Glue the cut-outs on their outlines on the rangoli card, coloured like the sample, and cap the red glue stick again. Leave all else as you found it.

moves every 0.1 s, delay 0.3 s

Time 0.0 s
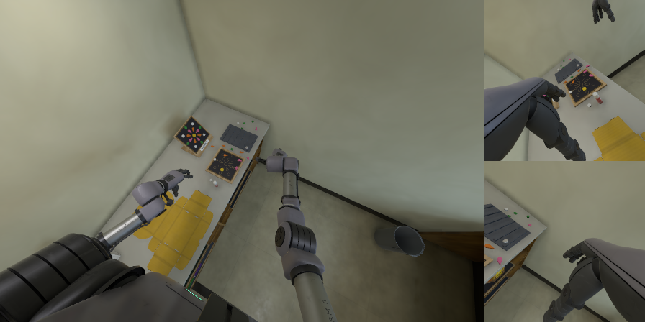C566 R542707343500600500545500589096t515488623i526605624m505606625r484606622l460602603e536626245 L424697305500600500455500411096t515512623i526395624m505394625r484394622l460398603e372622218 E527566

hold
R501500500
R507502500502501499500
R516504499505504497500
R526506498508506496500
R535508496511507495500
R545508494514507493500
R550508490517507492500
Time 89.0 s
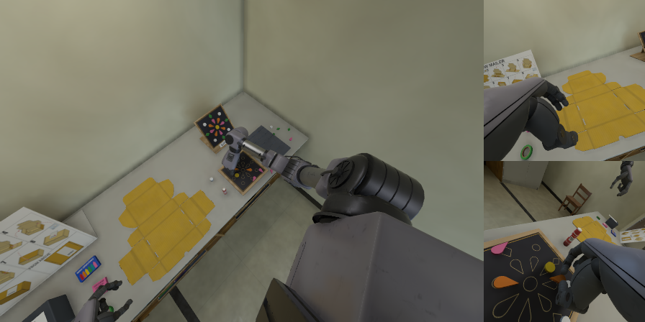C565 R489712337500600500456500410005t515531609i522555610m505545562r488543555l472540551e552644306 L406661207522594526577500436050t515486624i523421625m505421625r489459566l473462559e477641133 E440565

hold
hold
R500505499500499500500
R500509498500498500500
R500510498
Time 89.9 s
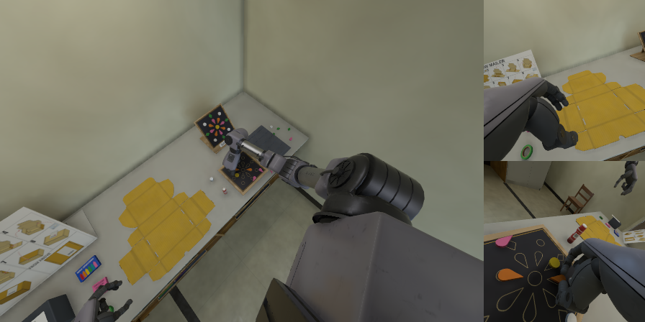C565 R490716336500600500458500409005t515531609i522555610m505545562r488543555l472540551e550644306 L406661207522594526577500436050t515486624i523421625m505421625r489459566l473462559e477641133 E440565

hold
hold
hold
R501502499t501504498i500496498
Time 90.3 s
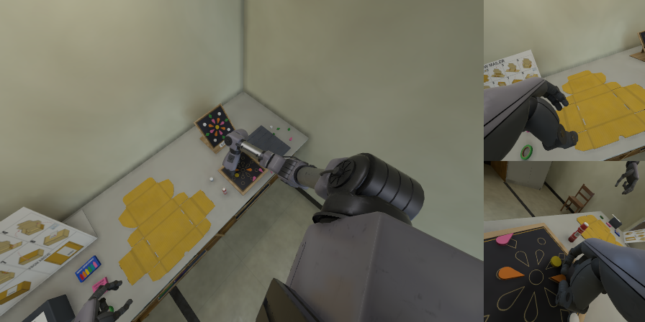C565 R489716337500600500458500409005t515531609i522555610m505545562r488543555l472540551e550644306 L406661207522594526577500436050t515486624i523421625m505421625r489459566l473462559e477641133 E440565

Rt500501500i500499500
R501501500t500499500i500501500
hold
R501499500t500498500i500502500
R500496500t500498500i500502500
R499489504t500495500i500507500m500499502r500499502l500499502
R497485510t500493500i501511500m500499507r500499505l500499504
R493486523t500491500i501512500m500498507r500499506l500499504
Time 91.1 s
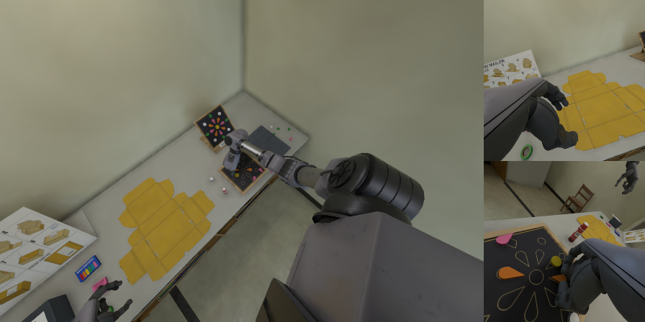C565 R489716337500600500458500409007t515529608i522557610m505545562r488543555l472540551e550644306 L406661207522594526577499436050t515486624i523421625m505421625r489459566l473462559e477641133 E440565

R490492533t500492501i501510500m500499507r500499505l500499505
R490497532500501500500t501496500m500500505r500499505l500499504
R493500522t501500500m500500504r500499504l500499504
R497502510r500499503
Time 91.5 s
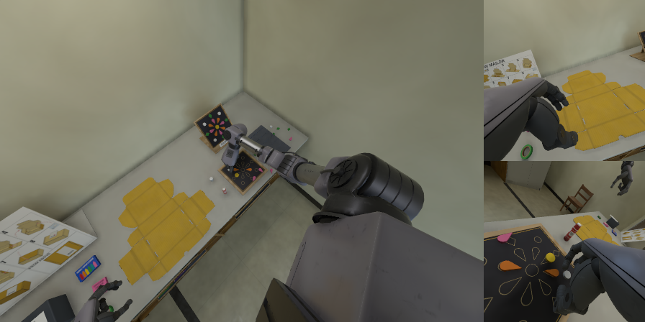C565 R487711345500600500458500409022t515520609i523570610m505543570r488541561l473539555e545641312 L406661207522594526577500436050t515486624i523421625m505421625r489459566l473462559e477641133 E440565

R499501503t500502500
Rm500500501
Rr500500501
hold
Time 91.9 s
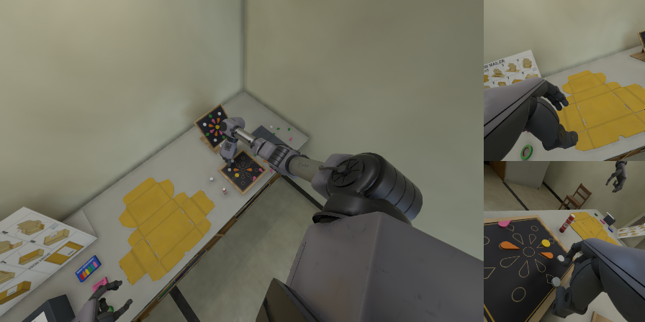C565 R485711351500600500457500410023t516520609i523572610m505543574r489540565l473538559e539637315 L406661207522594526577500436050t515486624i523421625m505421625r489459566l473462559e477641133 E440565

hold
R500505500t500503500i500496500
R501510499t500505500i500495500
R500512499i500495500
R500510499i500495500
R500507500i500495500
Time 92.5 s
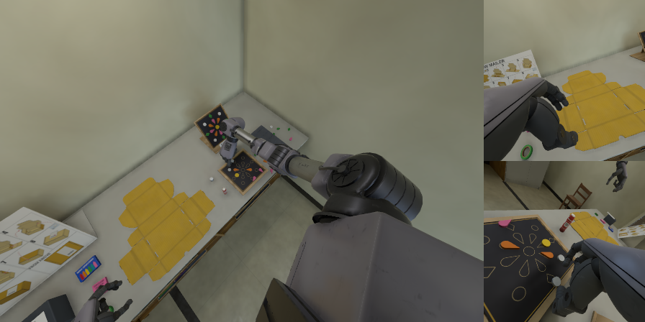C565 R485712351500600500457500410020t516522609i523571610m505543574r489540566l473538559e538637315 L406661207522594526577500436050t515486624i523421625m505421625r489459566l473462559e477641133 E440565

R500505500t500501500i500495500
Rt500502500i500495500
Rt500503500i500495500
Rt500504500i500495500
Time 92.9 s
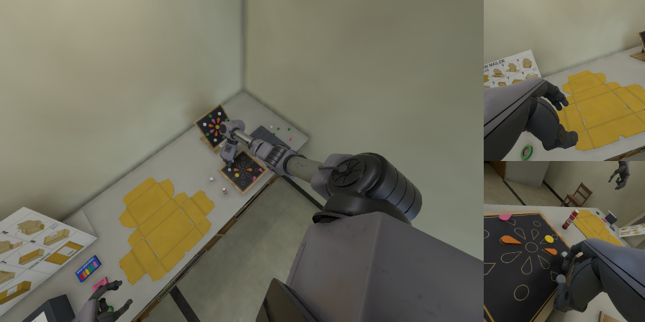C565 R485716351500600500457500410013t516526609i522564610m505543574r489540566l473538559e536636315 L406661207522594526577500436050t515486624i523421625m505421625r489459566l473462559e477641133 E440565

Rt500504500i500495500
Rt500504500i500495500
Rt500500499i500499499
Rt500502498i500497497m500500499r500500499
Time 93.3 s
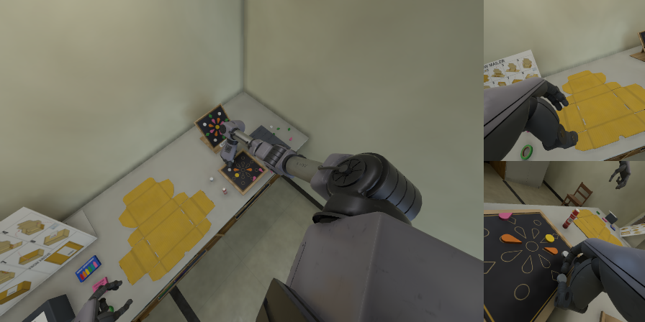C565 R485716351500600500457500410007t516529609i522558610m505543574r489540566l473538559e536636315 L406661207522594526577500436050t515486624i523421625m505421625r489459566l473462559e477641133 E440565

Rt501503498i500496497m500500497r500500497l500500498
R500499500t500505498i499495498
R500492497t501506498m500500497r500500497l500500497
R499484490t501507498i500494497m500500497r500500497
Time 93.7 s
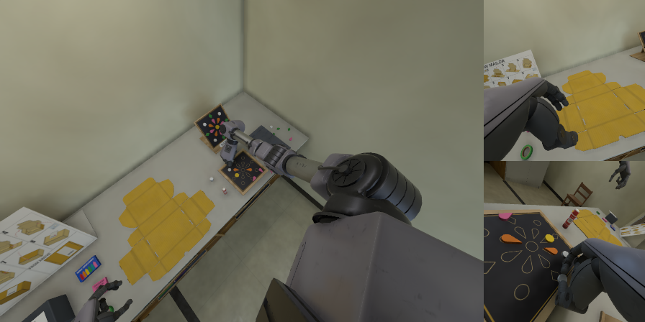C565 R485716351500600500457500410006t516529608i522557609m505543574r489540566l473538559e536636315 L406661207522594526577500436050t515486624i523421625m505421625r489459566l473462559e477641133 E440565

R496479475t501508498i499493497m500500497l500500498
R493477460t501508497i499492496m500500497r500500497l500500498
R490477449499499500500
R490479446m500500497r500501497l500501498
